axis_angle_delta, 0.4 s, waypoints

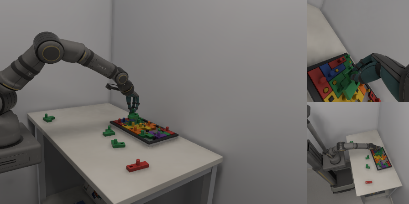R 618 -44 97, 8 2 -100, 96 27 8, 6, tips 13 29 105, 20 48 105, 5 48 106. Base. Camera -58 -972 435, 64 73 -25, 76 -64 7

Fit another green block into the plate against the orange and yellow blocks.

position: 0.3 -9.1 -1.6; rotation: -0.34 0.20 0.92 0.5; gripper: 0.0; thumb: 0.1 0.8 -0.3; index: 0.0 -0.3 -0.1; middle: 0.1 -0.3 -0.1
